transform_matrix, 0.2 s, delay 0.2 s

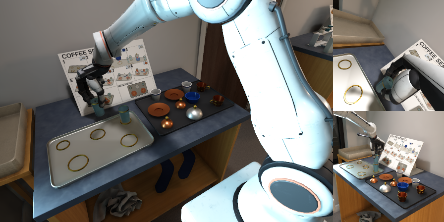R 718 275 910, 0 -1 -100, 87 49 0, 37, tips 21 36 177, 34 94 178, 9 95 178, -14 61 80, -31 59 72. Base. Camera 20 311 1348, 69 -38 -62, -50 -87 -2
matrix: -0.492 0.871 0.000 0.718 0.871 0.492 -0.009 0.275 -0.008 -0.005 -1.000 0.910; gripper: 0.037; thumb: 0.021 0.036 0.177; index: 0.034 0.094 0.178; middle: 0.009 0.095 0.178; ring: -0.014 0.061 0.080; little: -0.031 0.059 0.072
base: 0.000 0.000 0.000

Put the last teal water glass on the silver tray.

matrix: -0.499 0.867 0.002 0.683 0.867 0.499 -0.001 0.372 -0.002 0.002 -1.000 0.910; gripper: 0.022; thumb: 0.023 0.053 0.173; index: 0.033 0.085 0.176; middle: 0.009 0.087 0.175; ring: -0.014 0.062 0.079; little: -0.030 0.059 0.072
